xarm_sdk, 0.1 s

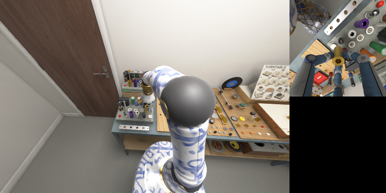R 417 159 1060, 0 0 -100, 96 29 0, 21, tips 0 -19 145, 18 10 145, -14 10 145. Base. Head 3 48. Camera 18 155 1613, 67 4 -74, 5 -100 0
arm.set_servo_cartesian([417.4, 159.0, 1059.8, 179.8, -0.1, 106.8])
arm.set_gripper_position(129)
arm.move_thumb(0.0, -18.6, 145.3)
arm.move_index(18.3, 9.6, 145.3)
arm.move_middle(-14.1, 9.6, 145.1)
base.move(0.0, 0.0, 0.0)
head.move(3.1, 48.0)

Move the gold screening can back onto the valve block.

arm.set_servo_cartesian([417.2, 112.7, 1034.9, 179.8, 0.4, 101.3])
arm.set_gripper_position(209)
arm.move_thumb(0.0, 18.4, 117.8)
arm.move_index(-25.2, -15.4, 101.8)
arm.move_middle(26.4, -15.9, 101.6)
base.move(0.0, -0.1, 0.0)
